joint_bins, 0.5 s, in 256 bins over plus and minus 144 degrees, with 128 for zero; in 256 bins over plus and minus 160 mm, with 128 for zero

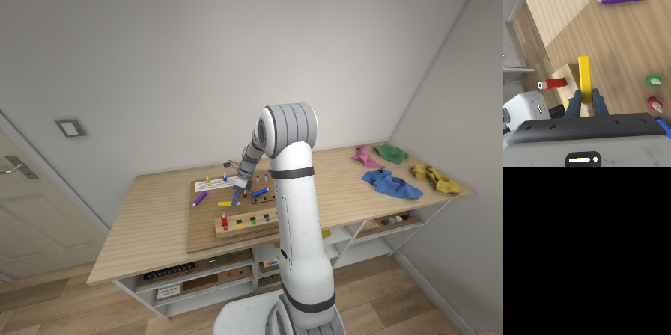R joints -2 29 107 27 65 -82, 506 106 102, -31 41 -86, 85 -29 -44, 21. Torso joints 494. Base. Camera 9 133 679, 77 -16 -62, -20 -98 0

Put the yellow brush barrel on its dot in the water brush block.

124 132 121 120 148 166 40 128 128 128 128
